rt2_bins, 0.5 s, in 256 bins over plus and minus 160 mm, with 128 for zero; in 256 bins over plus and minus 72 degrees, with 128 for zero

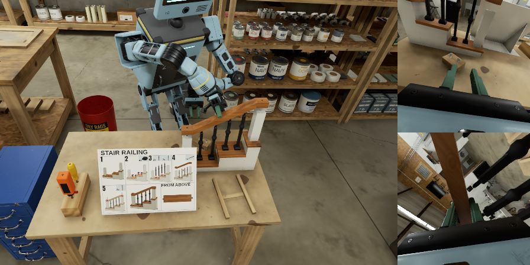R 629 -69 324, 88 -47 0, 23 42 -88, 26. L 336 -4 114, 83 -45 -32, -48 -88 -1, 32. Base. Camera 1325 -729 1058, -60 46 -66, 56 82 7

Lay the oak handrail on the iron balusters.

0 129 129 116 128 129 127 255 128 128 128 128 128 128 180 128 128 128
